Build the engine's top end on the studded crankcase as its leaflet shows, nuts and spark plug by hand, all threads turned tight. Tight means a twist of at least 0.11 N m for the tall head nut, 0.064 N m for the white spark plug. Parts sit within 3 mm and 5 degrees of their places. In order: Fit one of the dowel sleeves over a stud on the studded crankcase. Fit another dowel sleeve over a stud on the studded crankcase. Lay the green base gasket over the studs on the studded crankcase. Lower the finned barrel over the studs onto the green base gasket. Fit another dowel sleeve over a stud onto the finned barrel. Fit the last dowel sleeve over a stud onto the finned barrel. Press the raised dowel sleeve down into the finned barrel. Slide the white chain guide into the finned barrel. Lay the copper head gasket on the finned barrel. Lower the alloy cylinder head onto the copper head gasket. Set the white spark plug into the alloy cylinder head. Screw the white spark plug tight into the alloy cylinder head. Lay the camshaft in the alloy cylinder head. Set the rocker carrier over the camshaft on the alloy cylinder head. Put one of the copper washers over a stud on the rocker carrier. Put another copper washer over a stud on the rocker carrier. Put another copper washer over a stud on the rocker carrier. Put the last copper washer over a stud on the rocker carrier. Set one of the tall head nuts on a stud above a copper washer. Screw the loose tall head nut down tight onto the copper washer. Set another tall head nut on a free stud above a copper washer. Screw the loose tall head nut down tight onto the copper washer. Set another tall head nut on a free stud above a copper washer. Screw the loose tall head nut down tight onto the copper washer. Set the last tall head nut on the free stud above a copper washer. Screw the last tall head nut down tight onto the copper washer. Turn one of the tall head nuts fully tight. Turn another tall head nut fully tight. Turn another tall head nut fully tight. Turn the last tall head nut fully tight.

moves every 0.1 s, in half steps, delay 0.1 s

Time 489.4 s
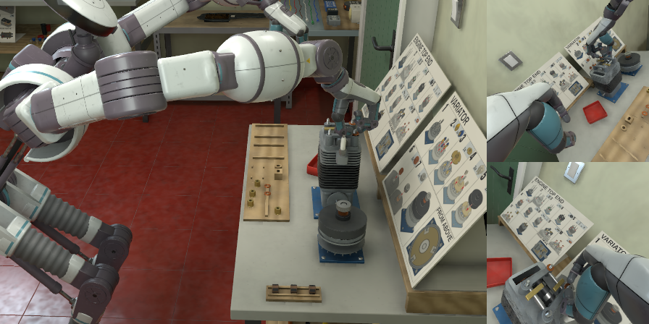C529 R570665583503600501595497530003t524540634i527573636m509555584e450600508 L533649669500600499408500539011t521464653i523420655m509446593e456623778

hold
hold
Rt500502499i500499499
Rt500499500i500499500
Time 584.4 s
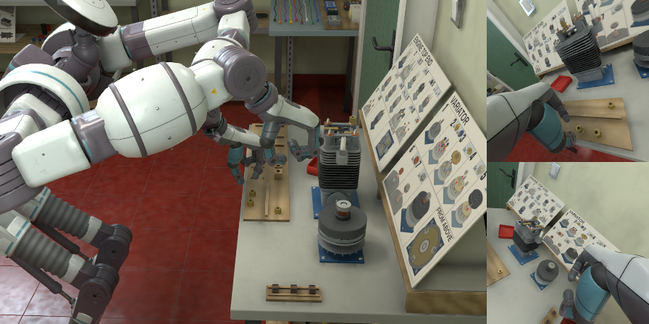C529 R525649519500600501596500529009t524537633i526579635m509554593e398624471 L502706601504600502415504447012t521465653i523419655m508445593e495620694

L517546493
L509540496e507522493
L502524500e501510494
L500508500e500498498
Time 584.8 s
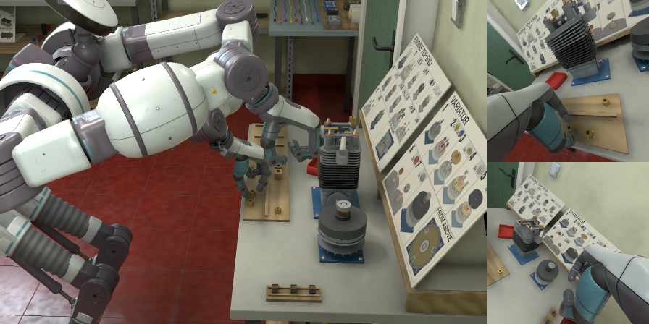C529 R525649519499600501596500529009t524537633i526579635m509554593e398623471 L505715600503600502415504447012t521465653i523419655m508445593e496626692

L498502500
hold
Lt500498500
Lt500495500i500504500
hold
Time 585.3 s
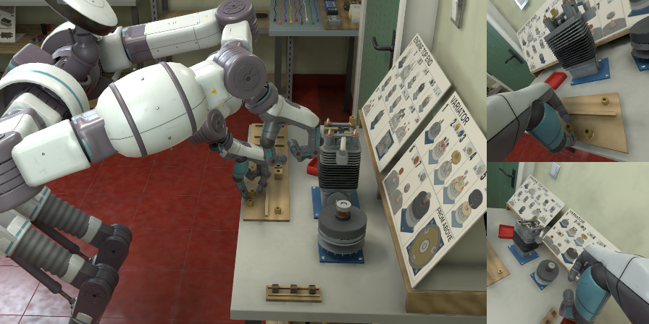C529 R525649519500600501596500529009t524537633i526579635m509554593e398623471 L505715600503600502415504447010t522463653i523420655m508445593e496626692

Lt500495500
Lt499496500i500504500
Lt499496500
Lt500496500i501504500
